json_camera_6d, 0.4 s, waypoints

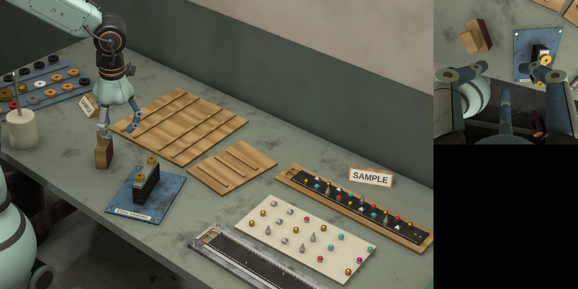R -243 -38 1730, -3 81 58, 62 47 -63, 54, tips 0 -40 146, 28 16 146, -28 16 146. Base. Camera 1133, 2 -81 -58
{"arm": {"position": [-0.243, -0.038, 1.730], "rotation": [0.786, -0.337, 0.518, 0.617, 0.472, -0.630], "gripper": 0.054, "thumb": [0.000, -0.040, 0.146], "index": [0.028, 0.016, 0.146], "middle": [-0.028, 0.016, 0.146]}, "base": [0.000, 0.000, 0.000]}

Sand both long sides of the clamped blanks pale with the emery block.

{"arm": {"position": [-0.268, -0.058, 1.763], "rotation": [0.447, -0.503, 0.740, 0.894, 0.284, -0.347], "gripper": 0.058, "thumb": [0.000, -0.037, 0.147], "index": [0.032, 0.018, 0.147], "middle": [-0.032, 0.019, 0.147]}, "base": [0.000, 0.000, 0.000]}
